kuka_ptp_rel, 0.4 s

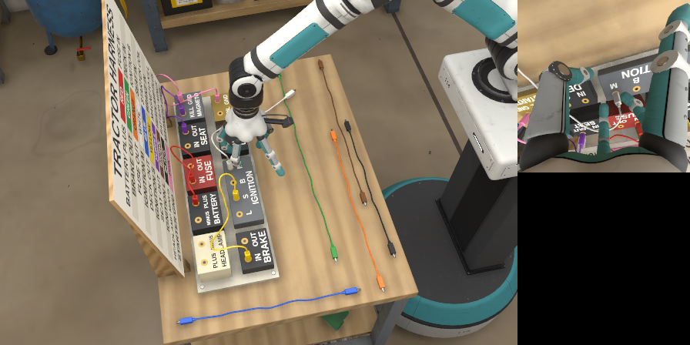R joints 4 42 90 3 45 -26, 672 -38 79, 7 3 -100, 94 34 8, 60, tips 0 -38 146, 109 -35 133, 22 31 147, -22 31 147, -113 -37 129. Torso joints 745. Base. Camera 731 747 1171, -6 -55 -84, -98 18 -5

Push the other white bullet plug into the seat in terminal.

PTP_REL {A1 0.38, A2 -0.97, A3 -7.31, A4 -5.59, A5 17.48, A6 0.04}
GRIP(45.8)
SET_thumb({thumb_x 0.0, thumb_y 5.8, thumb_z 0.0})
SET_middle({middle_x -3.9, middle_y -6.4, middle_z 0.0})
SET_ring({ring_x 3.6, ring_y -4.6, ring_z 0.0})
